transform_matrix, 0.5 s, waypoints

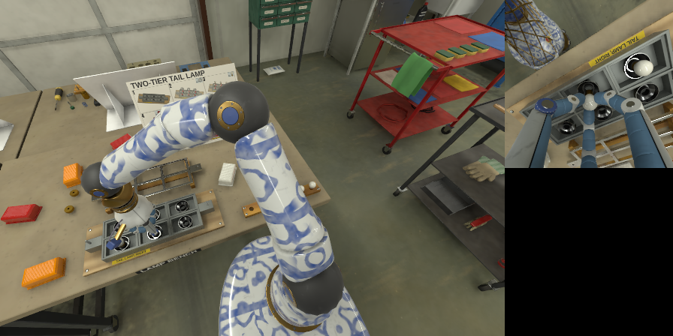R 337 365 930, 0 0 -100, 81 59 0, 17, tips 0 -15 146, 15 9 146, -15 9 146. Base. Camera 12 132 1547, 59 -16 -79, -26 -97 0
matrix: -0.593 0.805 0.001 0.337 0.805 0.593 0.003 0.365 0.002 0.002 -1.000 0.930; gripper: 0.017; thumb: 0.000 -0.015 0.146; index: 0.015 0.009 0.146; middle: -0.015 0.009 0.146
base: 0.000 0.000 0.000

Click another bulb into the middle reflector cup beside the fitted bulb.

matrix: -0.593 0.805 0.001 0.336 0.805 0.593 0.002 0.365 0.002 0.002 -1.000 0.919; gripper: 0.002; thumb: 0.000 0.001 0.138; index: -0.005 -0.002 0.134; middle: 0.006 -0.002 0.133
